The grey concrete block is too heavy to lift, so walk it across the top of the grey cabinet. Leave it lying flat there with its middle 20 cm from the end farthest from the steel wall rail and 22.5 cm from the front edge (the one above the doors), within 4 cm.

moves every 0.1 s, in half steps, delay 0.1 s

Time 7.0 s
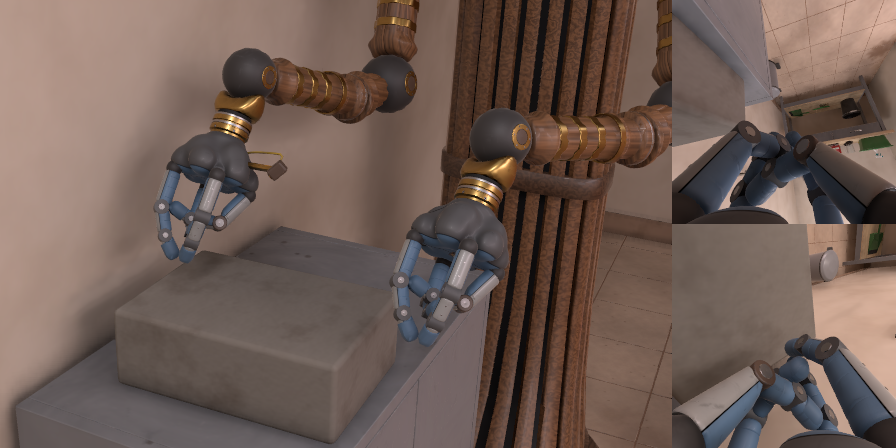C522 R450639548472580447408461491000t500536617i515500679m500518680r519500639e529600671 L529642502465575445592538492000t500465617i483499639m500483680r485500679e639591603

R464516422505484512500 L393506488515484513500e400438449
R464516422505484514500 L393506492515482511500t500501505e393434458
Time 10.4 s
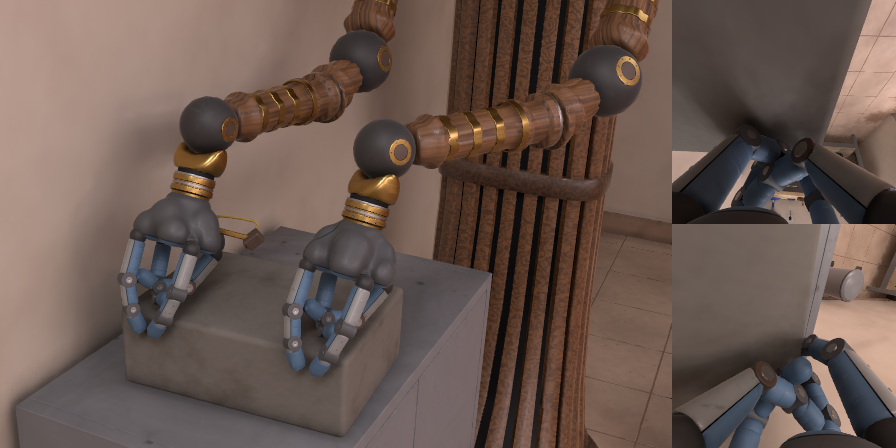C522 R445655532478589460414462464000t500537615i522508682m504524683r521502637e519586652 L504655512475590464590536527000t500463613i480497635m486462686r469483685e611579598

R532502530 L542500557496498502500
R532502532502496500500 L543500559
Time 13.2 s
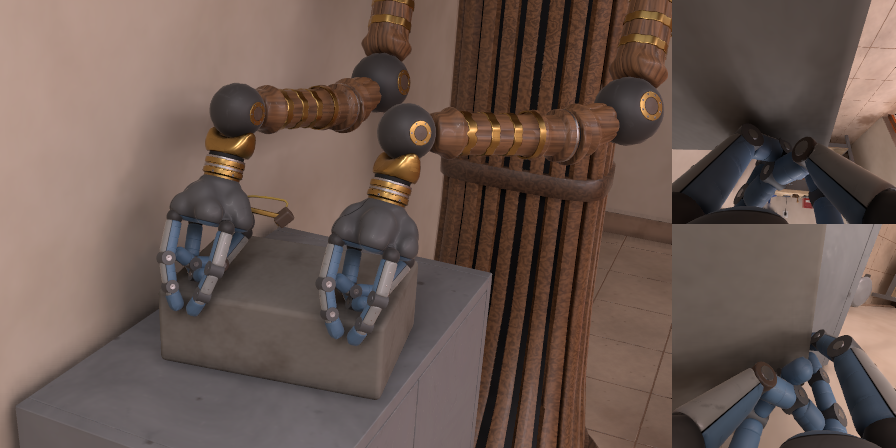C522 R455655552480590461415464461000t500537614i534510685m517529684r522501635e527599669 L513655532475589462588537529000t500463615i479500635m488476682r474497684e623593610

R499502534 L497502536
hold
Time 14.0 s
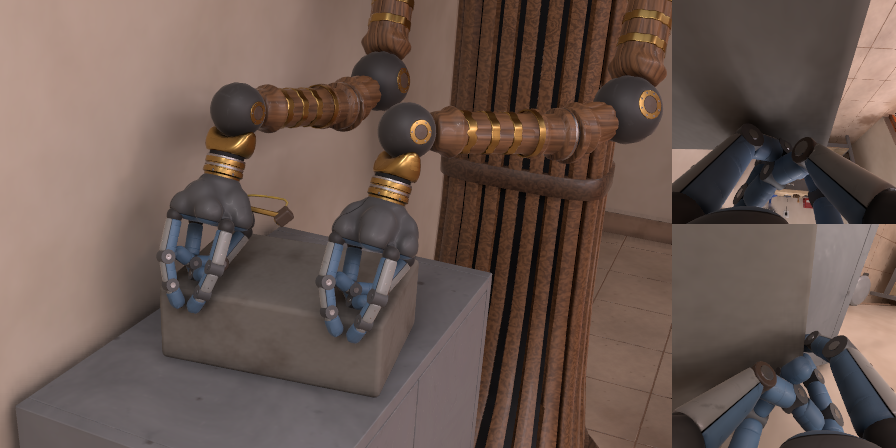C522 R454655551480589459415463461000t500537614i526506683m509524683r522500636e527599669 L513655533475589462588537528000t500463615i479500635m489475683r475496683e624594611

R506504526 L507502544
R508504529 L507502544
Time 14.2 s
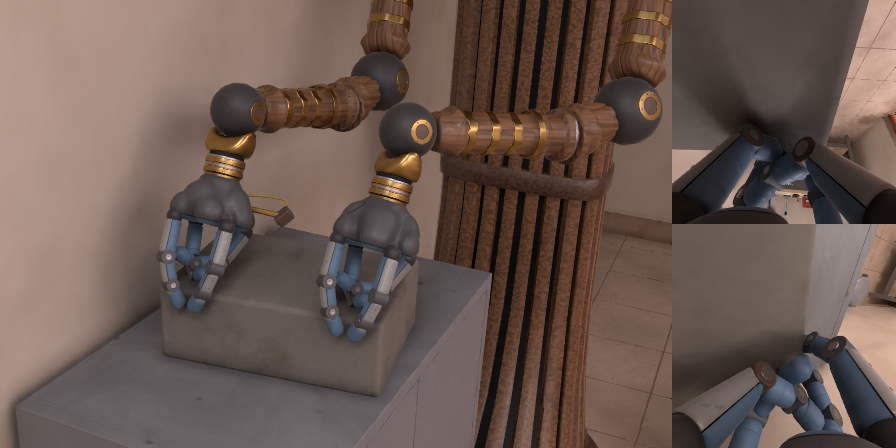C522 R455655551480589459416463461000t500537614i525506683m509524683r522500636e527599669 L513655534475589461588537529000t500463615i479500635m488473683r474494684e624594611

R509504533 L507502544
R507504540 L505502546
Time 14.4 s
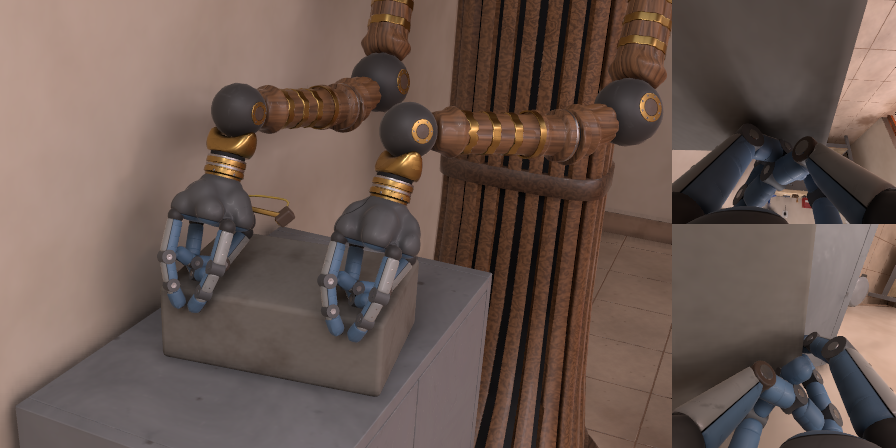C522 R455655551480589459416463461000t500537615i525507683m509525683r522500636e527600670 L513655534475589462588537529000t500463614i479500635m488472683r474494684e625595612

R506502548 L502502550
R506502554 L502502550
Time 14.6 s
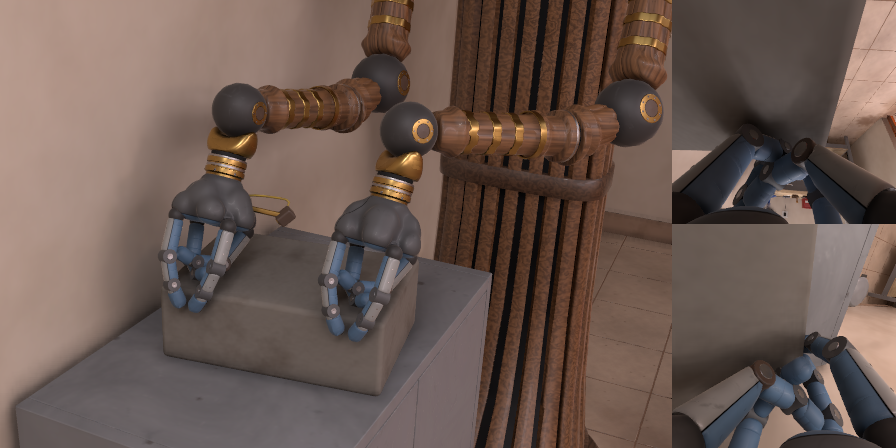C522 R455655553480589459416463461000t500537615i527508684m510526683r522500635e528601671 L514655535475589462588537529000t500463614i479500635m488472683r474494684e625595612

R506502560500502500500 L502502552
R505502566 L500502552
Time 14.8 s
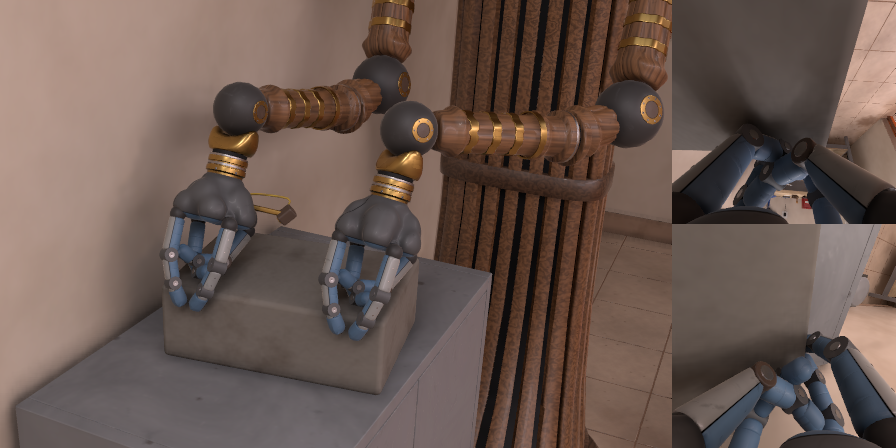C522 R455655554480589459416463461000t500537613i530510684m513528684r522501635e528602673 L514655536475589462588537529000t500463614i479500635m488472683r473494684e625595613

R503502570500502500500 L496502552
R502502574500504500500 L494502553500506500500
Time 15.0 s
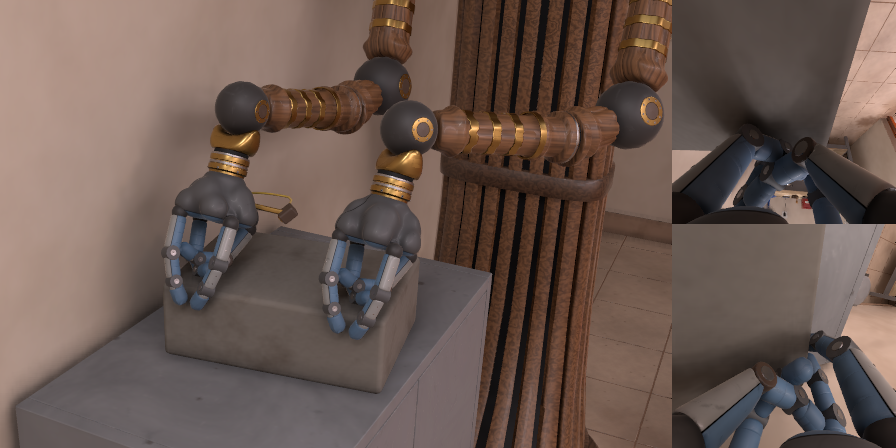C522 R456655556480589460416463461000t500537613i533511685m515530684r522501635e528603675 L514655537475589462588537529000t500463614i479500635m488473683r473494684e625596614

R502500578 L494502555
R503502568 L496502548500506500500
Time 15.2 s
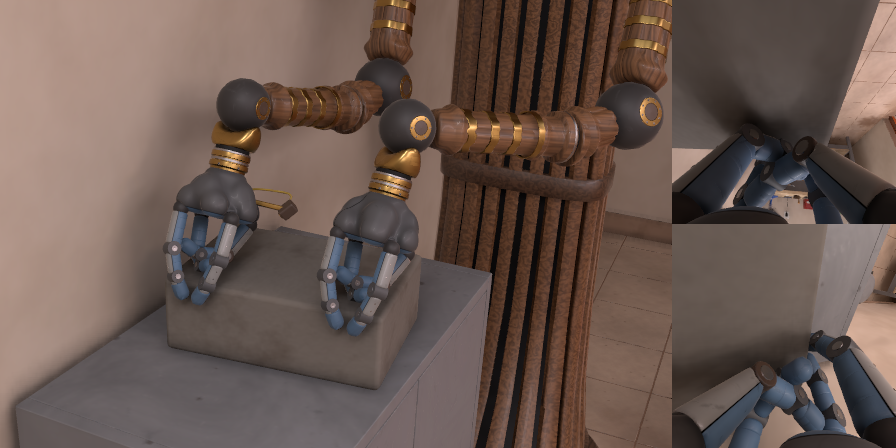C522 R455655563479589460415463463000t500537614i530508684m512526683r522500635e529604679 L512655540474589462589537528000t500463615i479500635m491476682r476496683e625596615

R504502556498502500500 L499504540
R505504544 L500504532500504500500
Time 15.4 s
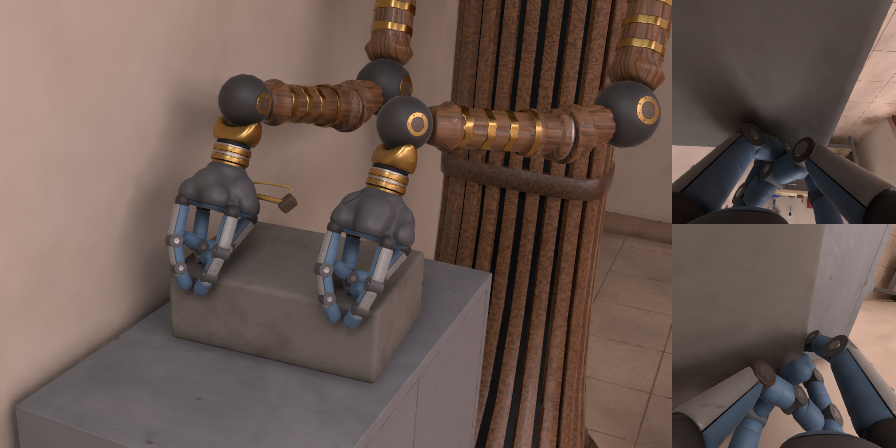C522 R455655568479589460415463463000t500536615i527506684m509523682r522500635e530606683 L511655544474589462589537526000t500463614i479500636m493478682r477498683e625597616

R507504540500502500500 L502504528
R507504546 L502504532502504498500
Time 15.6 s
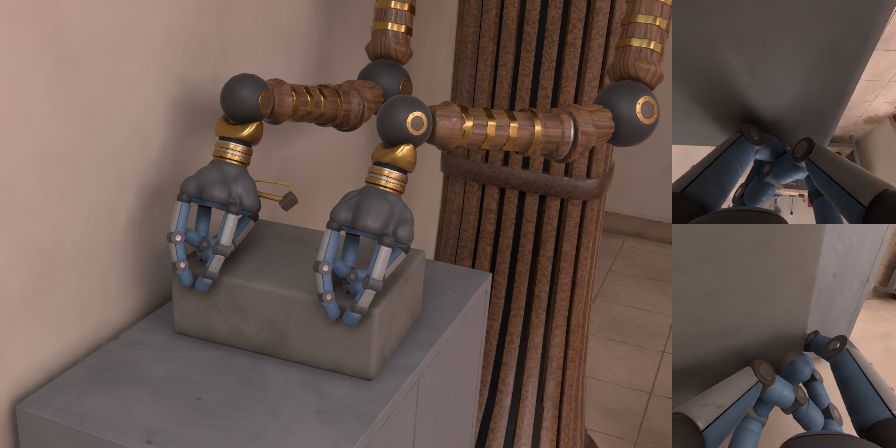C522 R455655569478589459415462464000t500537614i528507684m509524683r522500636e530606684 L511655544473589462589538526000t500463615i479500636m493478682r478498683e625597616

R508504556502502498500 L501504540502504498500
R509504566502504498500 L501504546502504500500e502502504
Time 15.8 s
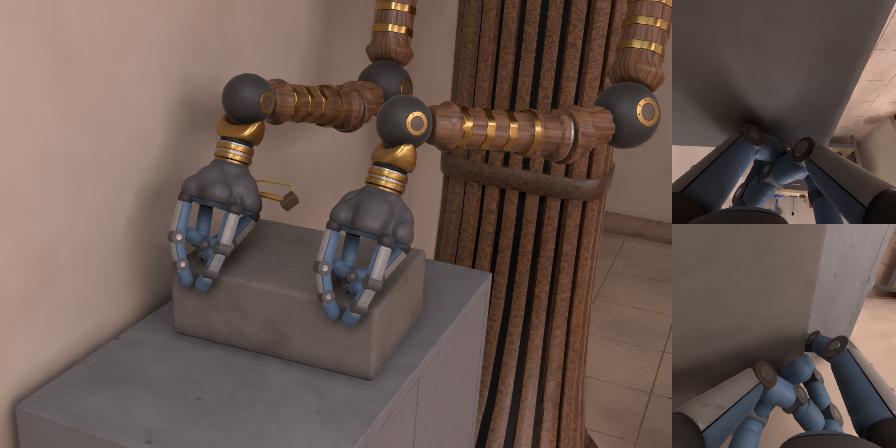C522 R455655570478589460414463465000t500537614i530509684m511526683r522501636e530607686 L511655544474589462589537525000t500463615i479500635m493478682r477498683e625598617

R510502573 L502504556502504500500
R512502575500502500500 L502502560
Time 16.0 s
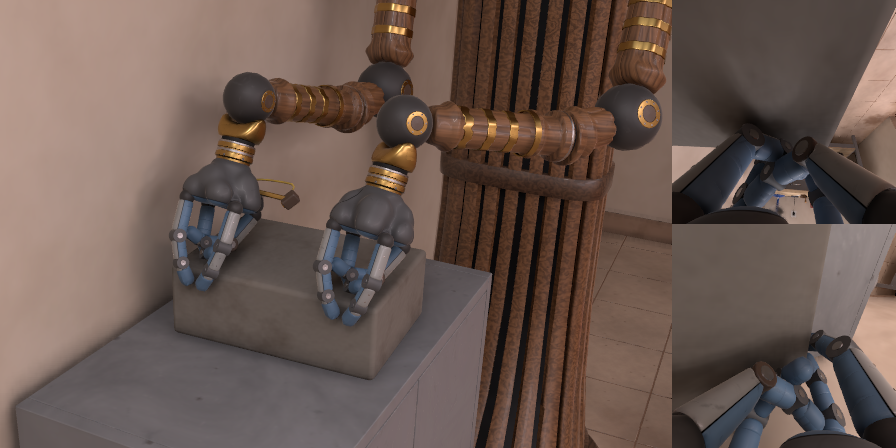C522 R456655572478589461414463465000t500537614i535512685m515529684r522501635e531608688 L511655546473589462589538525000t500463615i479500635m490477682r475497683e627598617

R512502581 L503502568502506498500
R511502571498502500500 L507504566
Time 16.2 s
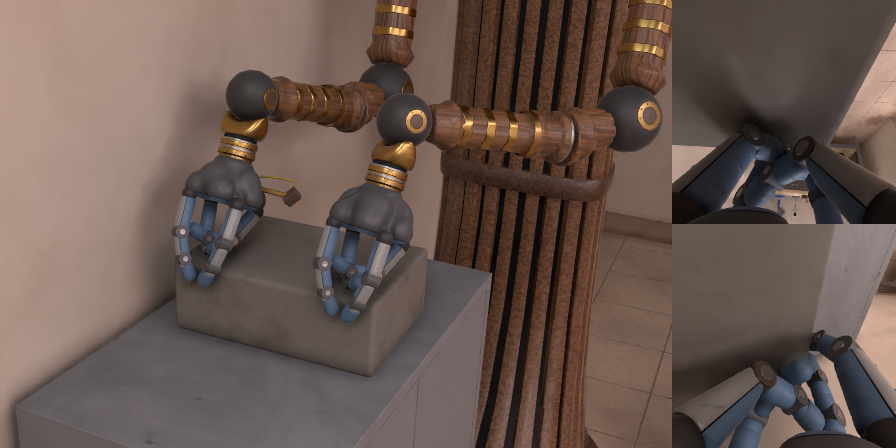C522 R456655578477589461413463466000t500537614i532510685m512527684r522500635e531610693 L511655550473589463590537523000t500463614i479500635m491477682r475497683e627599619

R512502557 L510504559500504500500
R515504543 L516504549
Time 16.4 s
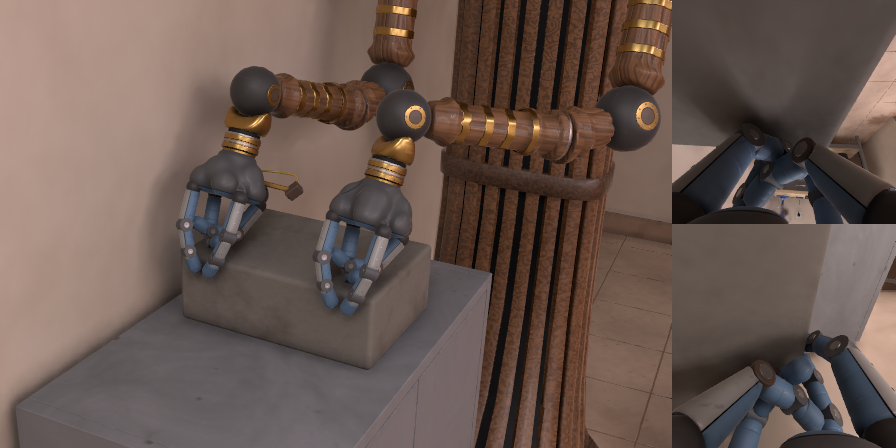C522 R457655583477589461413463468000t500536615i527506684m508522682r522500635e532611697 L511655555472589463590538522000t500463614i479500636m492477682r475496683e628601622

R516504533500500500500 L517504545
R518504531 L522504547
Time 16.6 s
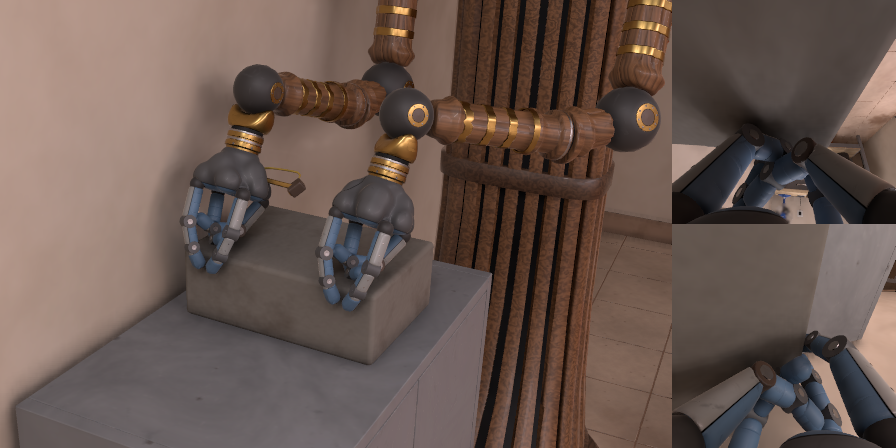C522 R458655585476589461413463468000t500537614i527506683m508522682r522500636e532611699 L512655557472588463590538522000t500463614i479500635m491476682r475495684e629602624

R520504533 L526504552
R525504538 L530502558502500498500
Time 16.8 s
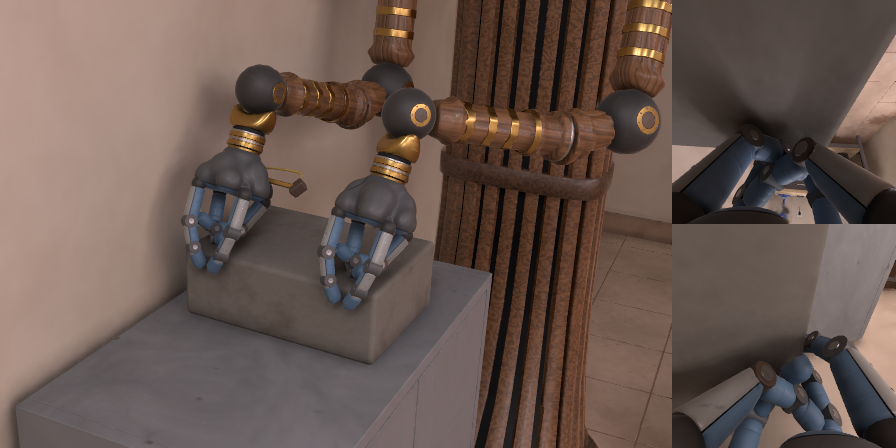C522 R458655585476589461413463468000t500537614i527507683m508523682r522500636e533611700 L513655558472589463590538522000t500463614i478500634m489472684r472491684e630603626

R529502542502496500500 L535502564
R533502546 L539500567
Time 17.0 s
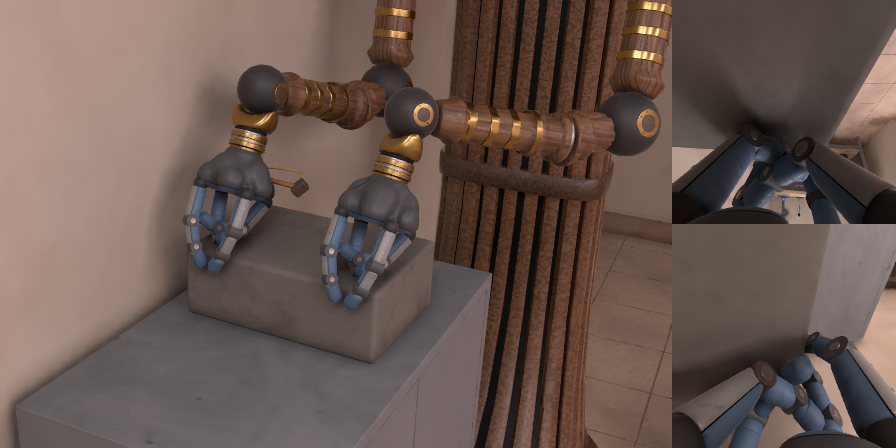C522 R459655586476589461413463468000t500537614i527510684m508525683r522500635e533612702 L515655560472589464590537522000t500463613i478499633m487467685r469487685e631604628

R536502547 L543500569
R533502544500496500500 L539500565498498500500
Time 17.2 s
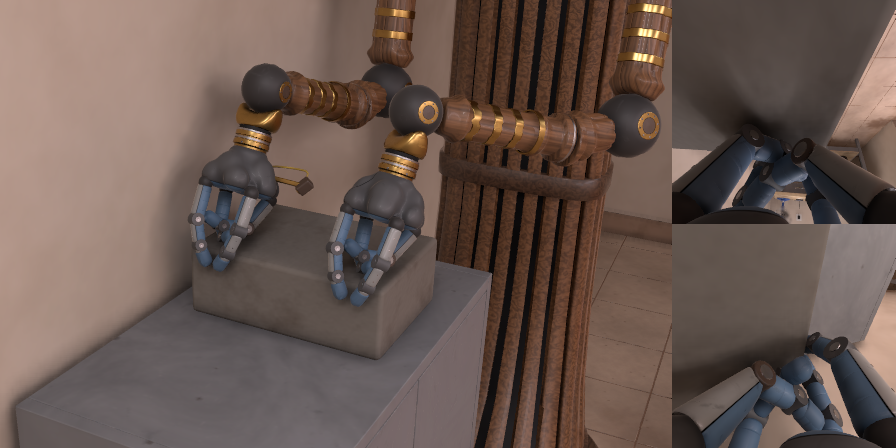C522 R462655589477589461413463467000t500537615i526508683m508524683r522500635e534613706 L518655564473589464590537523000t500463613i479500634m488470684r471490685e634607633

R527504536 L532502556
R520504531 L528502546498498500500
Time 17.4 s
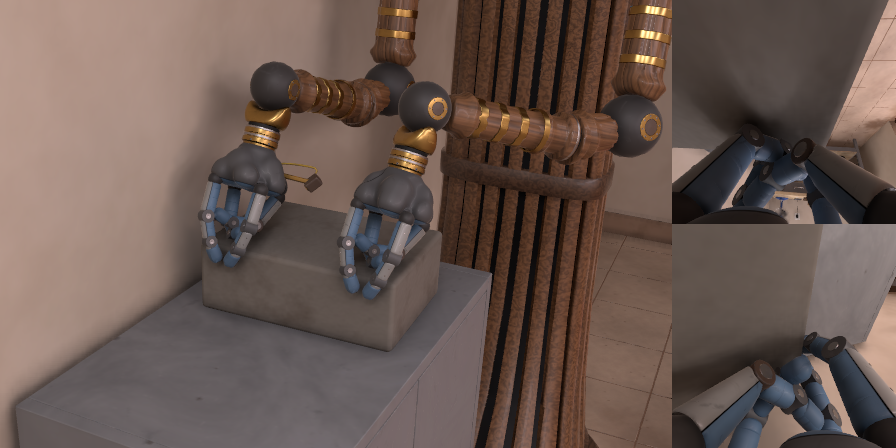C522 R465655592477589460414462466000t500536615i524505683m506522682r522500636e534613709 L522655569473589463590537524000t500463614i479500635m490473683r475493684e635608638

R518504527502496498500 L525502542500498500500
R520504527 L525502544
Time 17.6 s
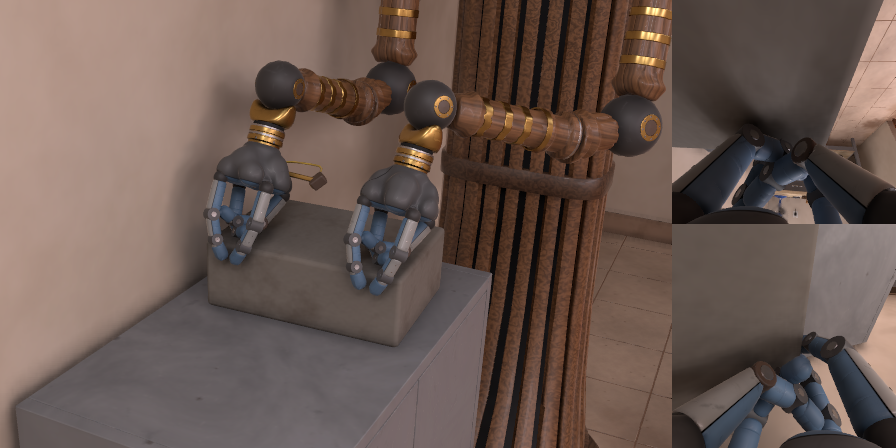C522 R466655593478589460414463466000t500537614i524505683m506523682r522500636e534613710 L523655570473589463589538524000t500463614i479500635m491472684r475492684e636610642

R524504530 L530502552500498498500
R529504536500496500500 L535500560
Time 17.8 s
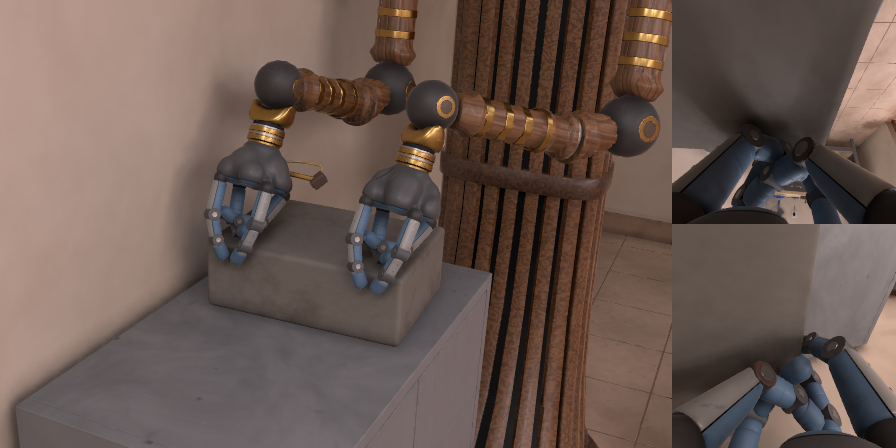C522 R466655593478589460414463465000t500537614i524506683m506523683r522500636e534613712 L524655571473589462589537525000t500463614i478500634m489468685r473489684e637610645

R533504540 L539500565
R535502541502496500500 L541500569500498500500
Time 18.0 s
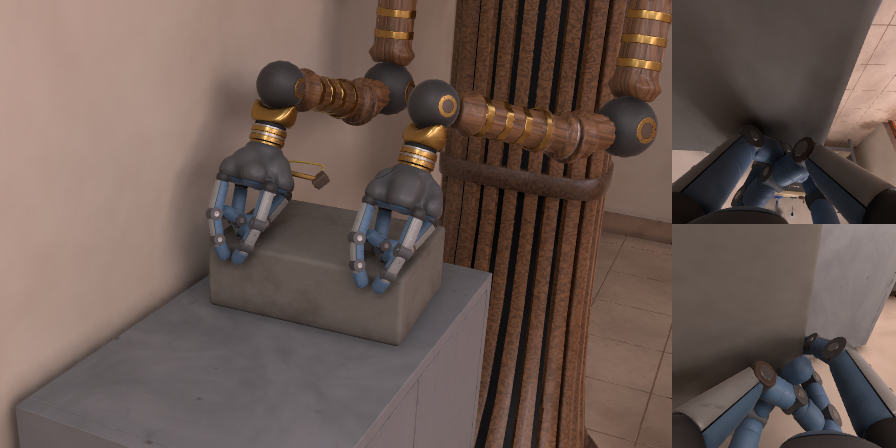C522 R467655594478589459414463465000t500537614i525509683m507526683r522500635e535614715 L526656573474589463589537526000t500462612i478499633m486463686r470485685e637611648

R537502541 L541498569
R535502541502496500500 L537498563498498500500
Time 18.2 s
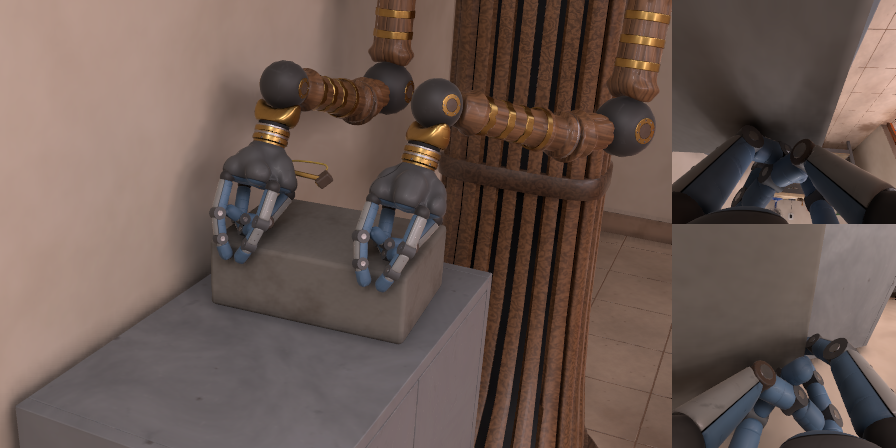C522 R469655595478589459414463464000t500537614i526511683m508528684r522500634e535614717 L528656576474590464589536527000t500462611i478498633m485461686r468482685e638612652

R529502542 L528498556
R525502540 L520498549
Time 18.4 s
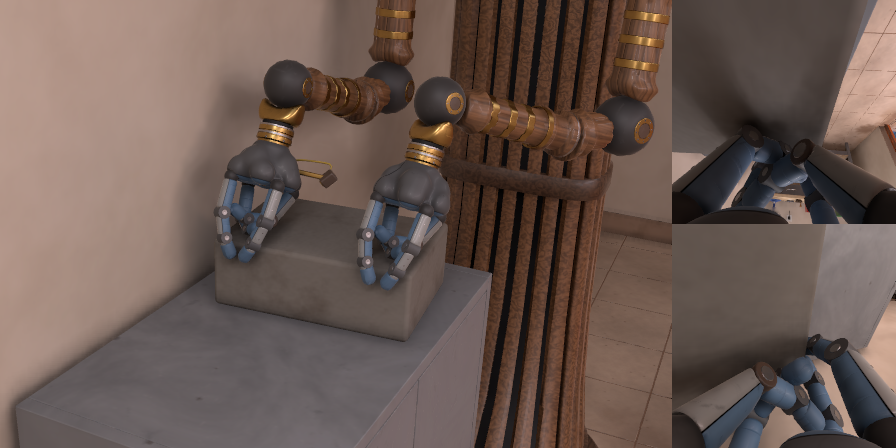C522 R470655597478589460415463463000t500537613i527512683m508529684r522501635e535614718 L529656577475590464589536528000t500462612i478499633m485461686r468483685e638612654

R521502539 L515498543
L513498539
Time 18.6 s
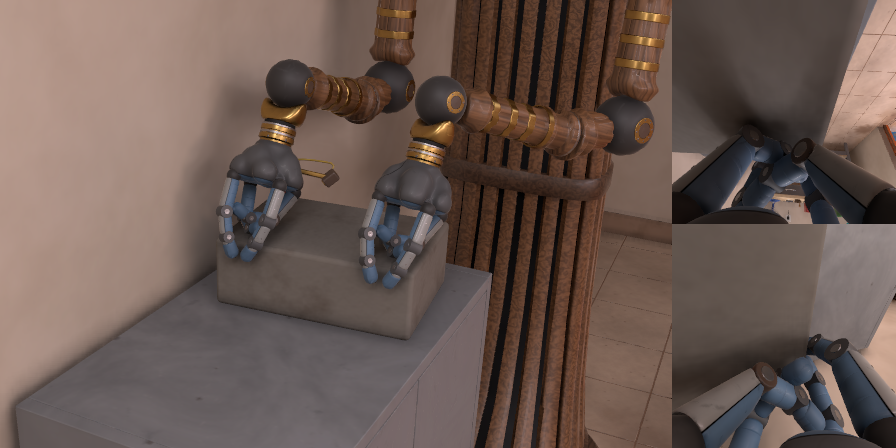C522 R471655597479589460415463463000t500537613i527512684m509530685r522501635e535614718 L529656578475590463589536528000t500462613i478500633m485462686r468484685e638612655

R516502531
hold
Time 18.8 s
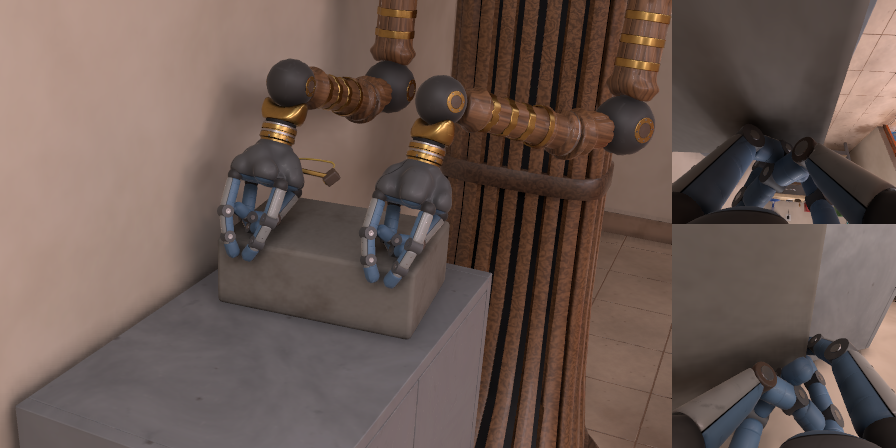C522 R471655598479589460415463463000t500537614i527512684m509529685r522500635e535614719 L530655578475590463589536528000t500463614i478500633m486464685r469486685e639612655

hold
R502498504t500465553i490492494m495488493r463500542 L501498512t500502504i496501493m508516495r514509495
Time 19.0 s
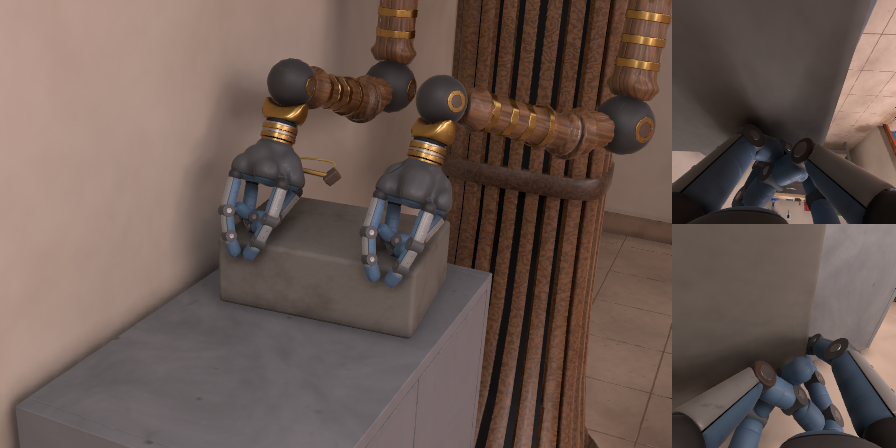C522 R472655599479589460415463463000t500537614i527511684m509529684r522500635e535614719 L530655579475589463589536528000t500463613i478500634m487466685r470488685e639613655

R493492482t500446560i495491493m493493492r455500543 L491490491t500500501i499500499m500501500r500499500e496492450
R490474479496498502500t500442555i504492493m492502492r448502539 L491470485496500502500t500501502i500500499m497494501r496496501
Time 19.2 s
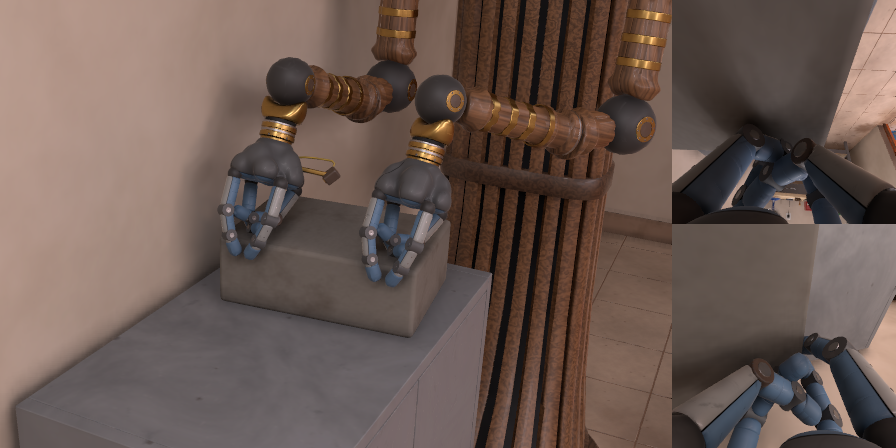C522 R471652596479589459415463463000t500526641i521505680m505522680r513492656e535614714 L529655578475589463589536528000t500463612i479500635m489471684r473492684e638612650

R487468487492498503500t500442536i515491494m492514494r442507525 L497444480492500507500t500502502i501500499m497491502r494496501
R490448495488500507500t500451524i521495500m497520500r448509516 L503424486489502509500t500515527i514500516m503496499r496502499
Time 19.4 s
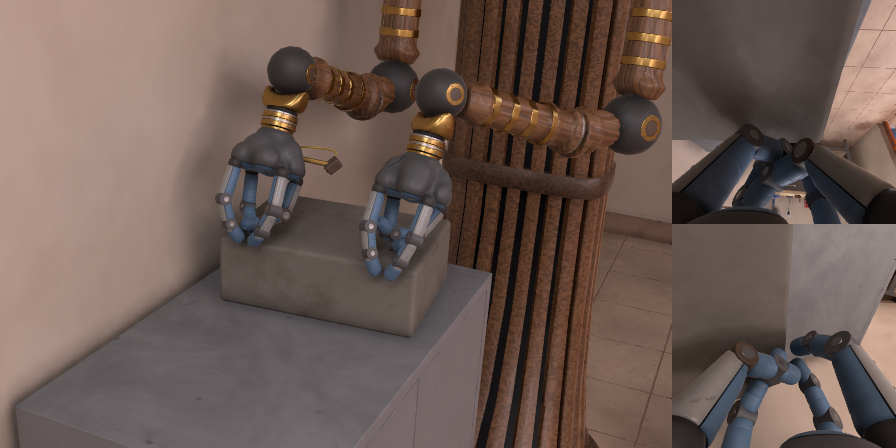C522 R471647595479588457415462463008t500498663i526500675m499525675r487489671e535613712 L529649576473588461588539527000t500463612i479500636m487466685r470487685e638611648

R496424502485500509500t500455516i521499503m500522503r455510509 L512410493485500509500t500536548i531500528m508500496r498508496
R509404511481498509500t500473504i520502504m502521504r469505501 L523402506483498511500t500548553i547499534m510499495r496509495
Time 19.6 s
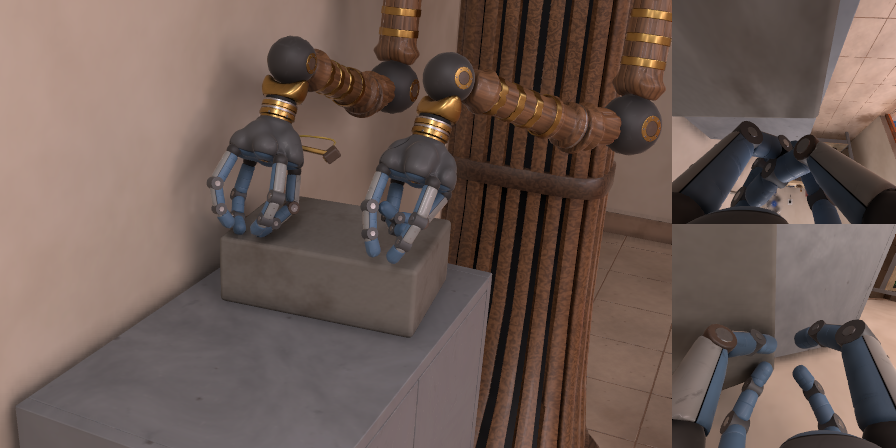C522 R470639594476585453416457466054t500464677i540498676m498539676r455499680e535614714 L529639575470585456587543524000t500473631i492503652m490466683r469491683e639612651

R520398523481500509500t500478502i519502503m502520503r484502499 L531400516483500511500t500548542i546497524m508494496r492508496
R526410528485500509500t500481500i519501501m501519501r489501499 L536414521485500509500t500544525i540498513m505489498r488505498
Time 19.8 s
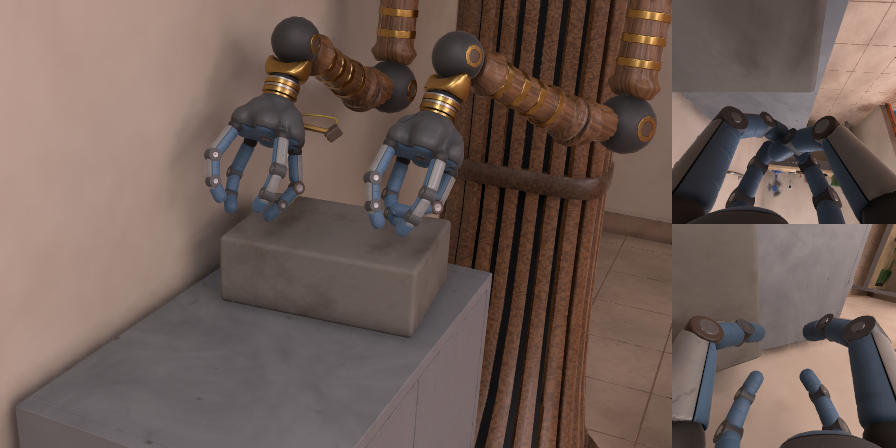C522 R471629596473581447418452469082t500449679i551499679m500551678r441501679e535614718 L532628576466581451585548521023t500507665i522501671m496464680r466497680e639613657

R526430526488500507500t500481499i519501500m500519500r489499499 L532432522488498507500t500534511i534499507m503486499r485503499
R513462515492500505500t500481500i519500500m500519500r486499500 L517462515492500505500t500530507i529500504m502484500r483501500
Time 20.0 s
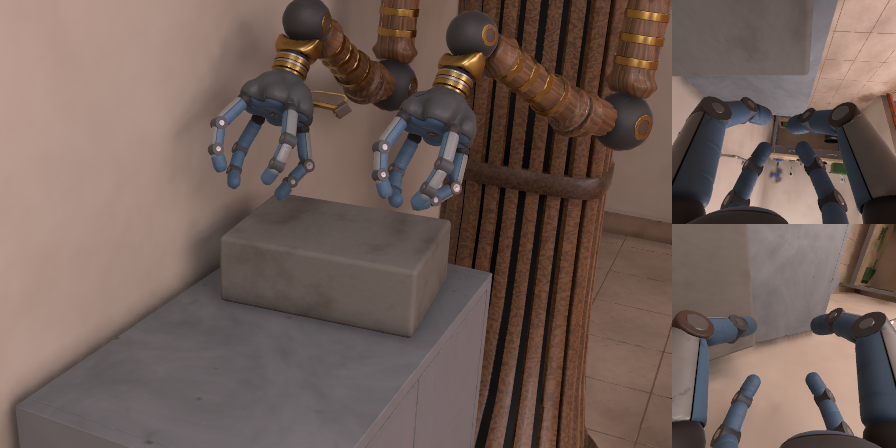C522 R474620599471577444419449471105t500437679i562500679m500562679r436501679e536614721 L535620578464577448584551519054t500531675i544500677m499457679r459499679e639614663

Rt500482500i519500500m500519500r483499500 Lt500528503i525500502m501482499r482501500
R500500500t500482500i519500500m500519500r482500500 Lt500525502i522500501m501481500r481501500
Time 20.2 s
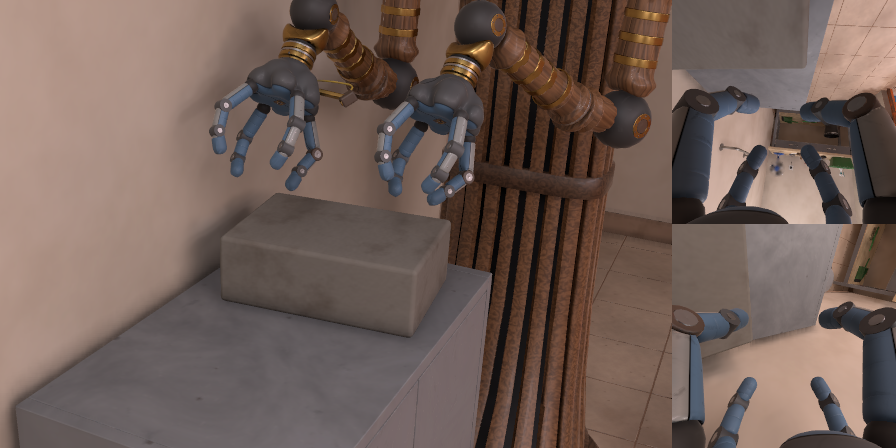C522 R474619599471576443420448472128t500426679i573500679m500573679r426500679e536614722 L536619579464576447583552518082t500548679i560500679m500447679r448499679e639614665

R502500500t500482500i519500500m500519500r482500500 Lt500522500i521500500m500481499r481501500
Rt500485500i516500500m500516500r484500500 Lt500520500i520500500m500481500r481500500
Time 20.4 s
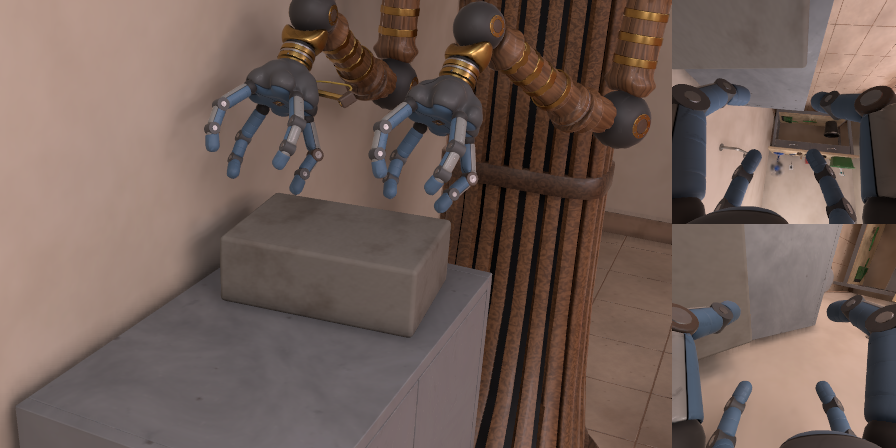C522 R474619599471576443420448472151t500414679i585500679m500585679r415500679e536614722 L535619578464577447583552518108t500563679i572500679m500436679r437500679e639614664

L506498506t500518500i520500500m500481500r481500500
R504496506 Lt500518500i519500500m500481500r481500500
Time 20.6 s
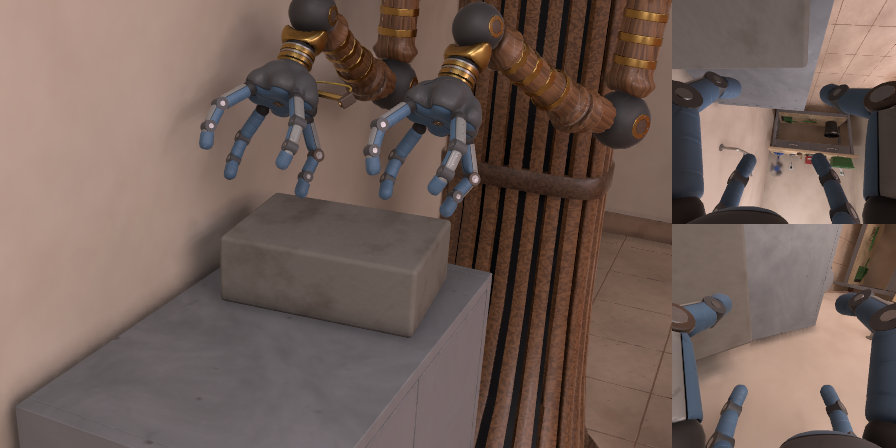C522 R474619599471576443420448472167t500406679i593500679m500593679r407500679e536614722 L536619578464577447583552518131t500575679i585500679m500424679r426500679e639614665

R506496506 L502498502t500518500i519500500m500482500r481500500
Lt500514500m500487500r485500500
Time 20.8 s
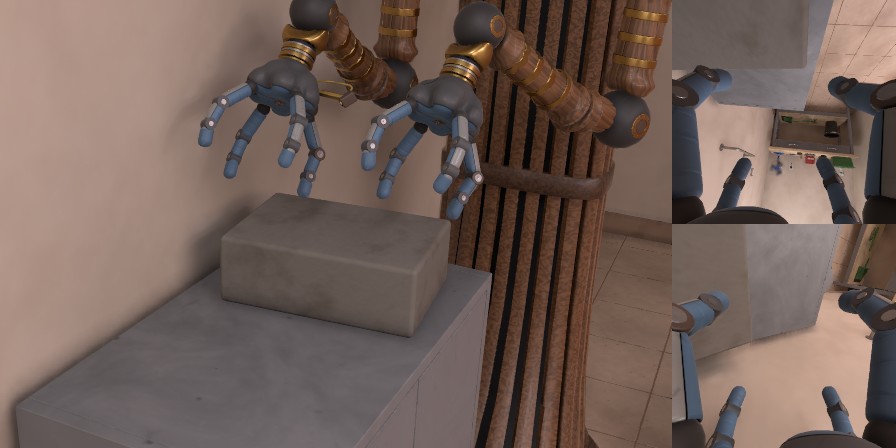C522 R474619600471576442420448472169t500405679i595500679m500594679r405500679e536614723 L536619579464576447583552518154t500586679i597500680m500413679r414500680e639614665

L502500500i506500499r491500499
R502498500 Li499500499
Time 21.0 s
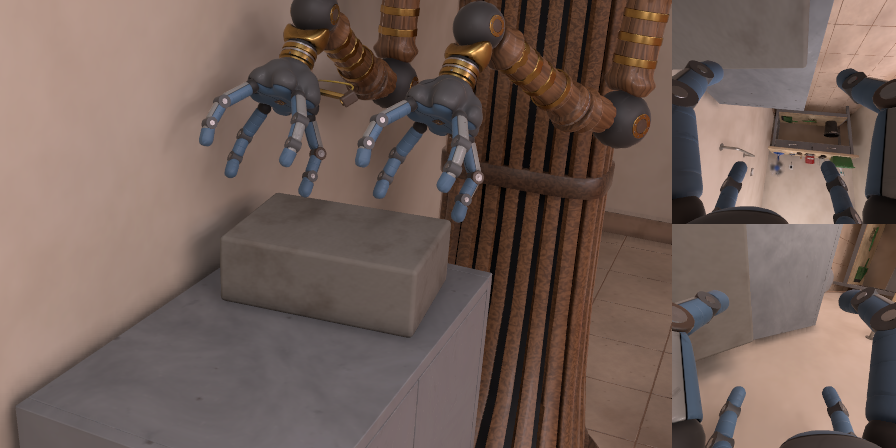C522 R475619600471576443420448472169t500405679i595500679m500594679r405500679e536614723 L536619579464577447583552518168t500594679i603500679m500407679r406500679e639614665

Li497500500
Li496500500
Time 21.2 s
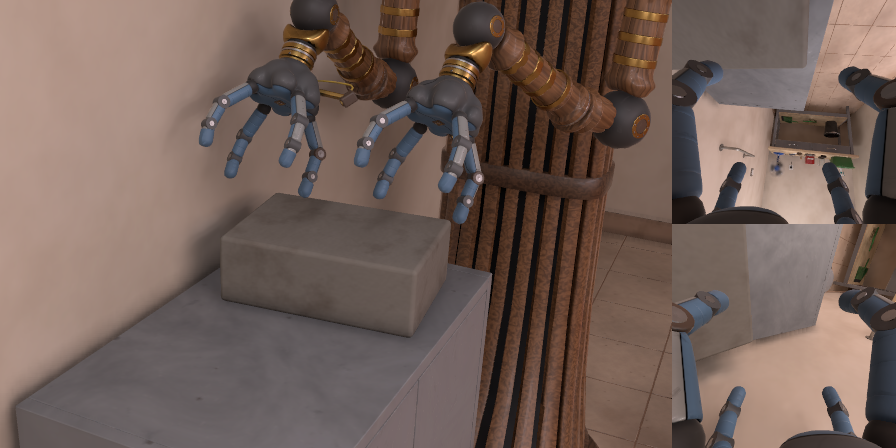C522 R475619600471576443420448472170t500405679i595500679m500594679r405500679e536614723 L536619578464577447583552518169t500594679i601500679m500406679r405500679e639614665

Li496500500
Li495500500
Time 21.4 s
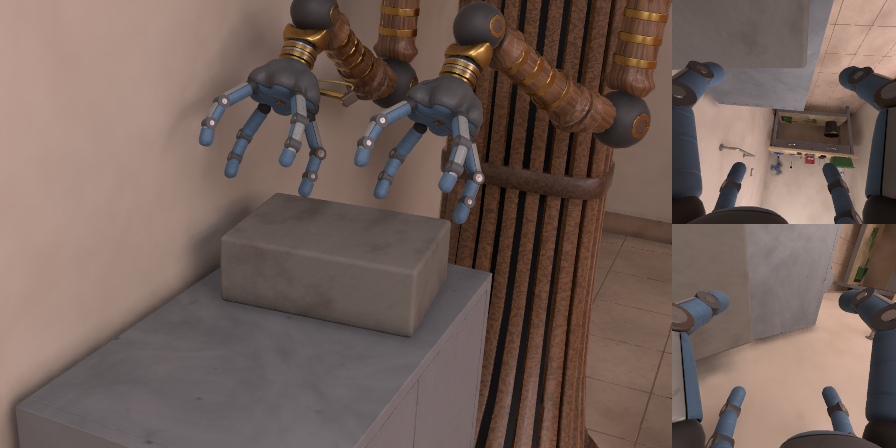C522 R475619600471576443420448472170t500405679i595500679m500594679r405500679e536614723 L536619579464576447583552518169t500595679i598500679m500406679r405500679e639614665

R502498502 Li496500500
hold
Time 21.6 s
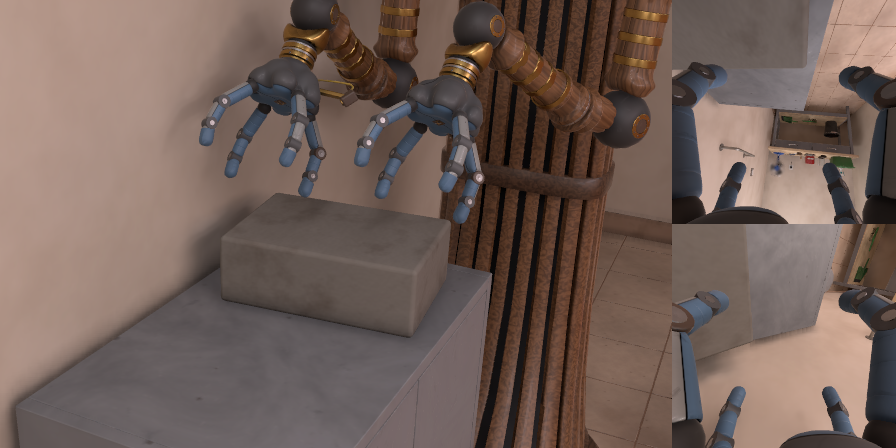C522 R475619600471576443420448472170t500405679i595500679m500594679r405500679e536614723 L536619579464576447583552518169t500595679i596500679m500406679r405500679e639614665

hold
hold
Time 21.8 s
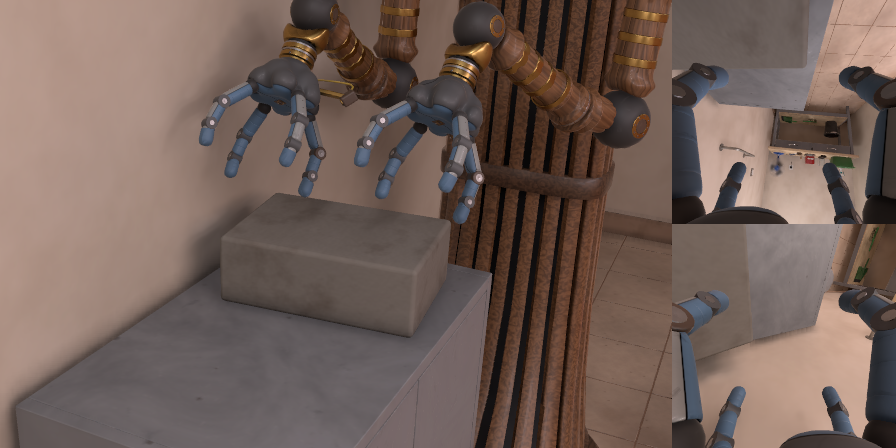C522 R475619600471576443420448472170t500405679i595500679m500594679r405500679e536614723 L536619579464577447583552518169t500595679i595500679m500406679r405500679e639614665

hold
hold
